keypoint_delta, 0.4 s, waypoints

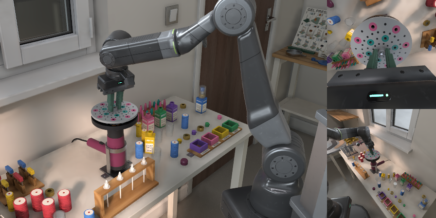R -149 572 1119, -10 99 14, -80 0 -60, 19. Base. Camera 831, 1 46 89, 100 -2 0

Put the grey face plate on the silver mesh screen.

R500510500485500489515500511 B500500500
